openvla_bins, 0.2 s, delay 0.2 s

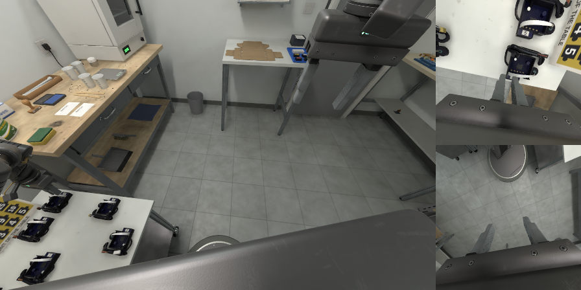R 190 -87 275, 0 63 78, -96 -21 17, 62. L -749 217 671, -1 69 73, -99 -9 7, 14. Base. Head -9 51. Camera 1467, 0 -62 -78

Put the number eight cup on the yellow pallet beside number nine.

128 128 128 128 128 128 143 128 141 139 128 127 127 33 128 128 128 128 128
